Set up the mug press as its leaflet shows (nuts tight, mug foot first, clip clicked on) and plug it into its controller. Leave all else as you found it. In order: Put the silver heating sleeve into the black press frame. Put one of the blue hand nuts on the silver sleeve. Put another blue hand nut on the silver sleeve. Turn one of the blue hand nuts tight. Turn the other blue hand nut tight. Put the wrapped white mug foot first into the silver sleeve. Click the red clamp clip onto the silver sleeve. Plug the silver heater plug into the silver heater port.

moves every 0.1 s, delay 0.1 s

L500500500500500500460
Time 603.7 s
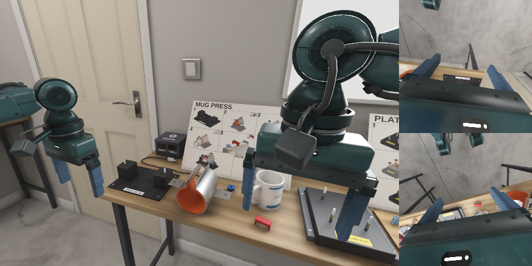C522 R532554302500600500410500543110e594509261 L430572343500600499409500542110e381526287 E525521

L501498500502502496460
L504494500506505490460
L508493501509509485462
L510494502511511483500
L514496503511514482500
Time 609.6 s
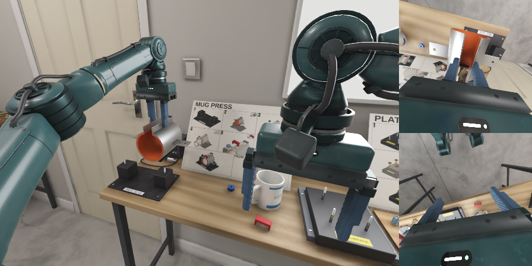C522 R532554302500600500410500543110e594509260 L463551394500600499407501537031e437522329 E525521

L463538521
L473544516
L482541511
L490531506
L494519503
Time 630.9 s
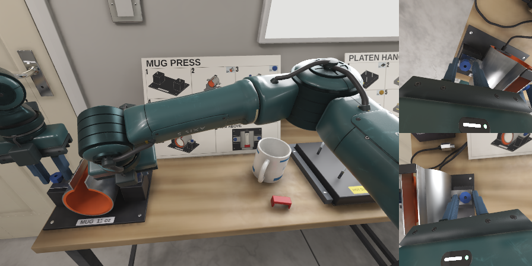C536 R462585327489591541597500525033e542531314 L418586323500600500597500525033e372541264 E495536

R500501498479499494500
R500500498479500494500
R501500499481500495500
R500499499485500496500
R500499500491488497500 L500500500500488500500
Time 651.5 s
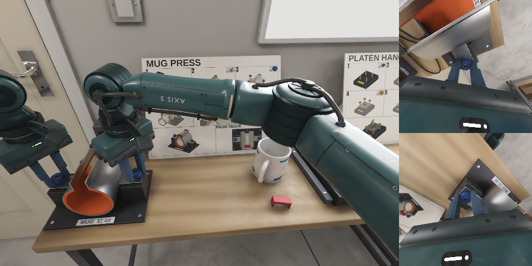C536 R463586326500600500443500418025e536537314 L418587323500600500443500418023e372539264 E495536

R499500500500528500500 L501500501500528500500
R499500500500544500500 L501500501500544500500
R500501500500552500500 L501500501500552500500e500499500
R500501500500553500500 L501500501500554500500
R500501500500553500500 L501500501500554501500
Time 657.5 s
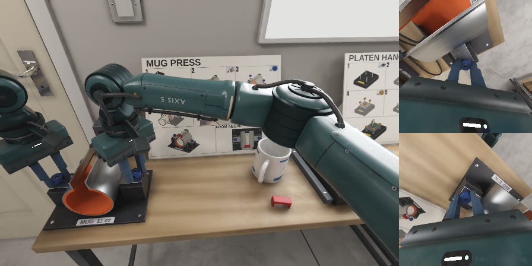C536 R463586326499600500430499429025e536538314 L418587323500600500429500429023e372539264 E495536

R500500500500552499500 L501500501500552500500
R500500500500554499500 L501500500500554500500
R500500500500553500500 L501500500500554500500
R500500500500553500500 L501500500500554500500e500499500
R501500500500554499500 L500500500500554501500
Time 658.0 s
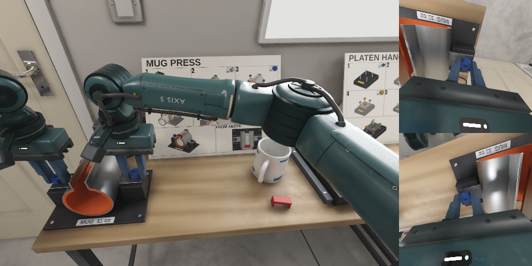C536 R462586326500600500400500506025e536537314 L418587323500600500400500507023e372540264 E495536

R501500500500554499500 L500500500500553501500
R501500500499553500500 L500500500500553501500
R501500500499553500500 L499500500501553501500e500498499
R501500500499554499500 L499500501501554501500
R501500500499553499500 L499500501501553501500
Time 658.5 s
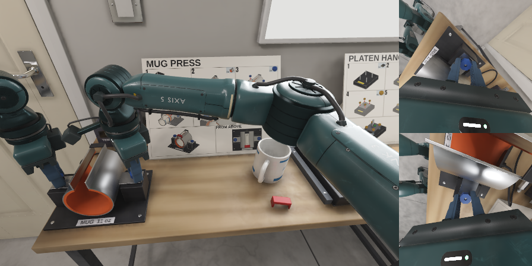C536 R462586326499600500457499590025e536536314 L419587323501600500458501591023e372540264 E495536

R501500499499553499500e500502500 L499500501501553501500
R501500499499553499500 L499500501501553501500
R501500499499553499500 L499500502501553501500
R501500499499553499500 L499500502501553501500
R501500499498553500500 L499500502501553501500e500499500
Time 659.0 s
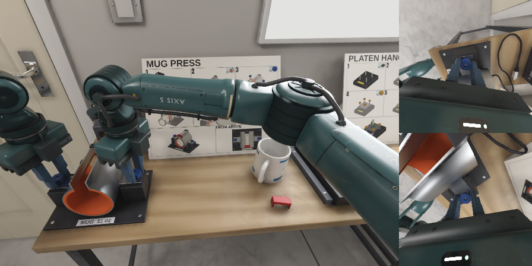C536 R462587326500600501550499587025e536536314 L419588322500600499550501587023e372541265 E495536

R501500499498554500500 L499500502501554501500
R501500498498553500500 L499500503501553500500
R501500498499553500500 L499500503501553500500
R501500498499553500500e501500500 L499500503502553500500e500498499
R501500498498554500500 L500500503502553500500
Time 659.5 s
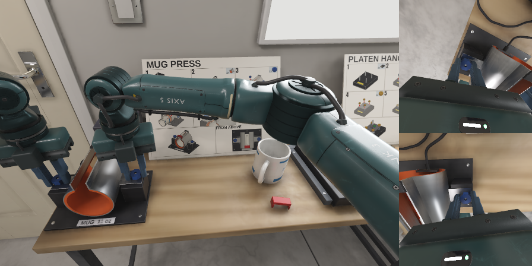C536 R463587327500600501600500508024e536536314 L419588322500600499600500507023e372541264 E495536

R500500498498553500500 L500500503501553500500
R500500498499549500500 L500500503501550500500
R500500498499531500500 L501500503501532500500
R500500498499513500500 L501500503
L501500503501502500500
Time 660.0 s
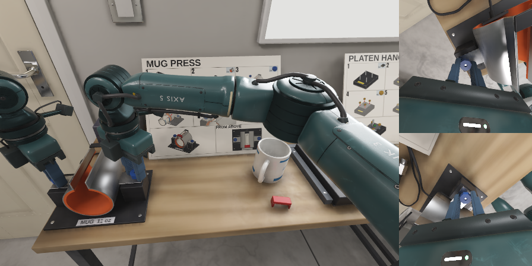C536 R463587326500600501583500445024e536535314 L418588322500600499583500444023e372541264 E495536

hold
hold
R500500498499494500510 L501500503501495500510
R500500498499487500507 L501500503501488500508
R500500498499472500500 L501500501501472499500
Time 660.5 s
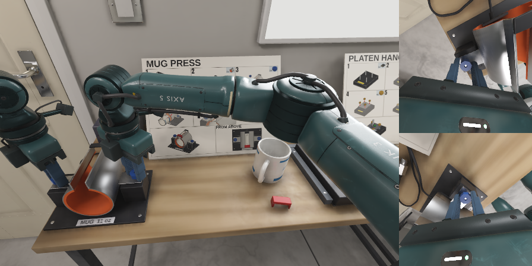C536 R463587326500600500587500451032e536535313 L418588323500600500587500450031e372541265 E495536

R500500500500457501500 L500500500501456499500e500496498
R500500500500449501500 L500500500500449500500
R500500500500446500500 L500500500500447500500
R500500500500447500500 L500500500500447499500
R500500500501447500500 L499500500500447499500
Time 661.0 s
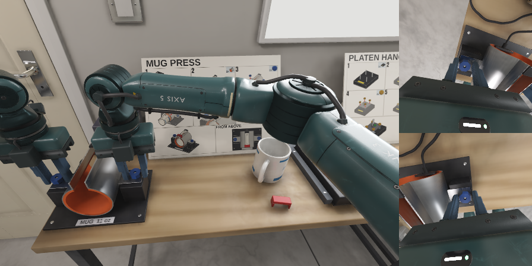C536 R462586326500600500596500527031e536536314 L418587323500600500597500526031e372540264 E495536

R500500501501447500500 L500500500500447500500
R500500500500447500500 L500500500500447500500e501497501
R500500500500448500500 L500500500500448499500
R500500500500447501500 L500500500500447499500
R500501500500447501500 L500500500500447500500
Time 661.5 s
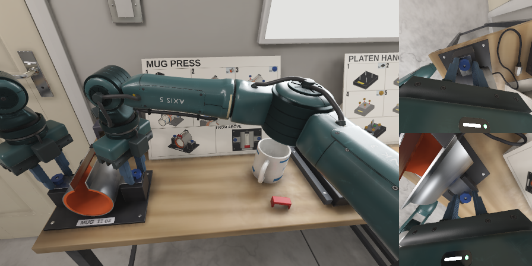C536 R463587326500600500525500597031e536537314 L418588323500600500525500597031e372541264 E495536

R500500500500447500500 L500500500500447500500
R500500500500447500500 L500500500500447499500e500497499
R500500500500447500500 L500500499500446499500
R500500500500447500500 L500500500500447499500
R500500500500447501500 L500500500499448499500
